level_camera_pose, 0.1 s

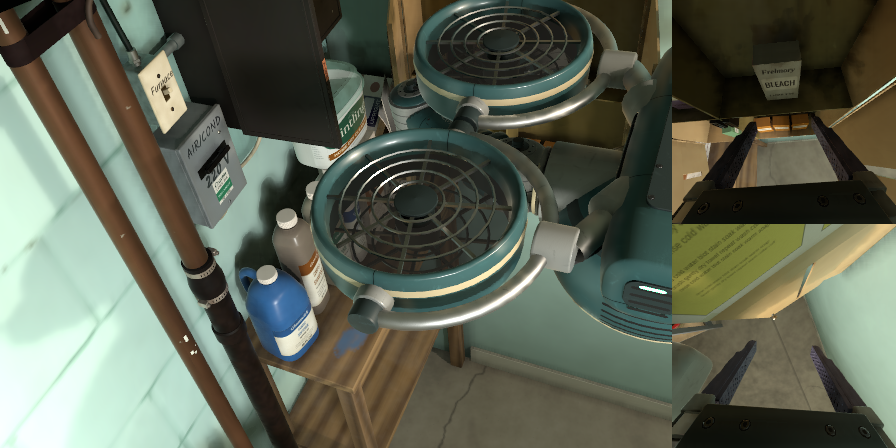R 447 829 876, -15 99 9, 80 7 60, 80. L 293 863 1112, 28 76 59, 90 0 -43, 80. Camera 2107, -12 71 69, 99 17 0
R612707469485599509580507560080 L573716528528576559590500457080

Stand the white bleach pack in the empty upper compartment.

L569721520528577558590500457080
